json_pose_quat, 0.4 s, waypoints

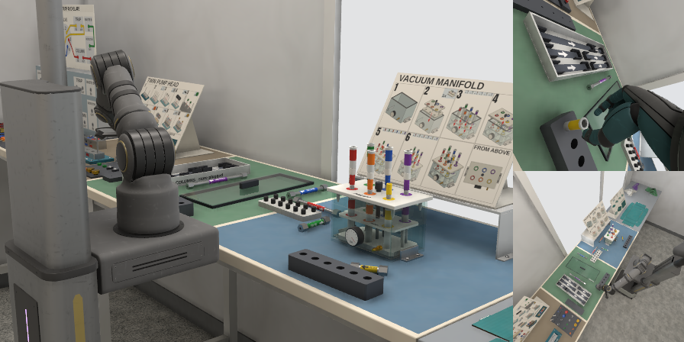R 340 469 101, 11 -22 -97, 97 25 5, 17, tips 13 19 104, 13 60 105, 5 36 62. Base. Camera -653 -1241 553, 61 76 -23, 78 -63 0
{"arm": {"position": [0.340, 0.469, 0.101], "rotation": [0.111, 0.610, 0.782, -0.056], "gripper": 0.017, "thumb": [0.013, 0.019, 0.104], "index": [0.013, 0.060, 0.105], "middle": [0.005, 0.036, 0.062]}, "base": [0.000, 0.000, 0.000]}

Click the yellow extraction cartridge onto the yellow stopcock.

{"arm": {"position": [0.340, 0.469, 0.062], "rotation": [0.111, 0.610, 0.783, -0.056], "gripper": 0.018}}
